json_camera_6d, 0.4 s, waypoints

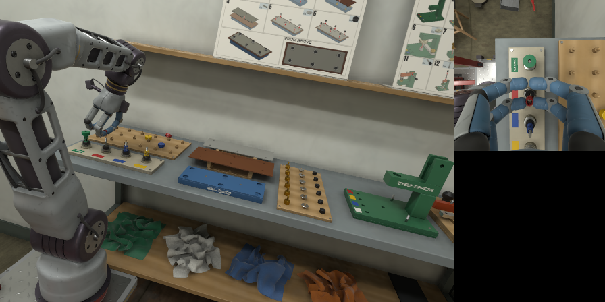R -397 -59 845, -48 79 38, 20 -33 92, 1, tips 18 -9 129, 18 7 128, -18 12 130, -18 -12 130. Base. Camera 379, 15 -92 -36
{"arm": {"position": [-0.397, -0.059, 0.845], "rotation": [-0.854, -0.521, -0.004, 0.197, -0.331, 0.923], "gripper": 0.001, "thumb": [0.018, -0.009, 0.129], "index": [0.018, 0.007, 0.128], "middle": [-0.018, 0.012, 0.130], "ring": [-0.018, -0.012, 0.130]}, "base": [0.000, 0.000, 0.000]}

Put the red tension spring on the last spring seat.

{"arm": {"position": [-0.395, -0.058, 0.847], "rotation": [-0.853, -0.521, -0.004, 0.196, -0.328, 0.924], "gripper": 0.001, "thumb": [0.018, -0.009, 0.129], "index": [0.018, 0.008, 0.128], "middle": [-0.018, 0.007, 0.128], "ring": [-0.018, -0.007, 0.128]}, "base": [0.000, 0.000, 0.000]}
